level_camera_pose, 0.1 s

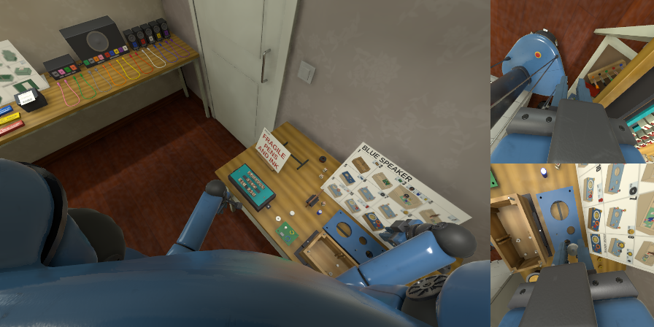R 488 695 131, 3 97 24, 77 -17 61, 22. L -107 889 283, 0 100 0, 51 0 86, 20. Base. Camera 1676, 0 86 51, 100 0 0
R622674283503597524577483561022 L473722321500600500551500586020 B500500500

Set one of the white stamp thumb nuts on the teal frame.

R610675294496597523573487568018
